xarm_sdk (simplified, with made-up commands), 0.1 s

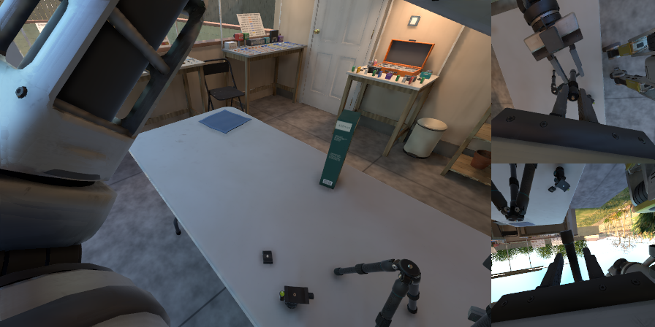R 335 -120 312, -3 95 -30, -99 -7 -11, 38. L 324 -98 404, 12 -17 -98, -82 54 -20, 19. Base. Camera 108 54 623, 62 49 -61, 62 -79 0
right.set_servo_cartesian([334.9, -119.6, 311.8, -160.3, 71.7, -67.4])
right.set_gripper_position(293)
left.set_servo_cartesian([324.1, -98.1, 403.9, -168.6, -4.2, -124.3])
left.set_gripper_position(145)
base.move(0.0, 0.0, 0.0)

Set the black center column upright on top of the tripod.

right.set_servo_cartesian([335.3, -133.5, 315.8, -160.3, 71.7, -67.4])
left.set_servo_cartesian([324.4, -97.9, 404.6, -168.8, -4.1, -124.0])
left.set_gripper_position(92)
